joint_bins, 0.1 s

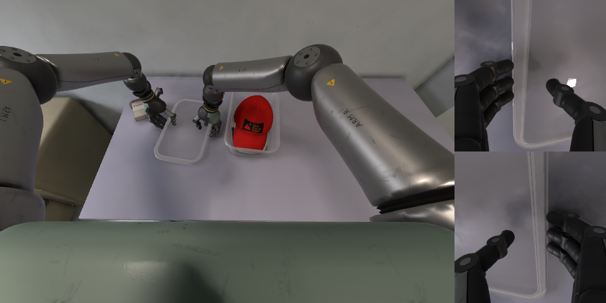R joints 90 -8 -125 57 -45 20 -95, 610 100 776, 5 22 -97, -18 -96 -23, 41, tips 0 -30 145, 23 29 147, 0 29 147, -23 29 147. L joints 92 28 -131 57 -49 33 -153, 647 285 775, -4 -23 -97, -19 -96 23, 42, tips 0 30 145, 23 -29 147, 0 -29 147, -23 -29 147. Torso joints 705. Base. Head 0 60. Camera 123 2 1414, 50 0 -87, 0 -100 0

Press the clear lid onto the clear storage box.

128 128 129 128 128 128 127 82 128 128 128 128 128 128 128 128 128 128 128 128 128 128 128 129 128 128 128 81 128 128 128 128 128 128 128 128 128 128 128 128 128 128 128 128 128 128
